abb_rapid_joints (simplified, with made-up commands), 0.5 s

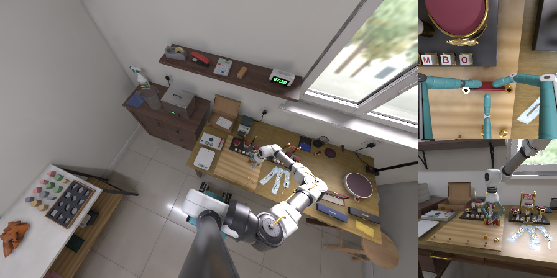R joints 66 42 -104 76 -103 57 -20, 501 -224 20, -1 0 -100, -50 -87 0, 26, tips 0 -19 167, 17 9 167, -17 10 168. Torso joints 506. Base. Camera 33 15 1259, 39 17 -91, 38 -92 -1
MoveAbsJ [65.6,41.9,-103.6,75.9,-102.5,57.4,-20.2], v10, fine, tool0;
g_MoveTo 26.0;
Set_thumb [0.0,-19.4,167.5];
Set_index [16.7,9.3,167.5];
Set_middle [-17.0,9.8,167.8];
Set_torso [506.4];
Set_base [0.0,0.0,0.0];

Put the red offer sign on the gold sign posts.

MoveAbsJ [64.8,41.7,-103.6,75.2,-102.8,56.2,-20.5], v20, fine, tool0;
g_MoveTo 20.3;
Set_thumb [0.0,-14.4,167.5];
Set_index [12.7,7.3,167.5];
Set_middle [-12.0,6.8,167.8];
Set_base [0.1,0.0,0.0];
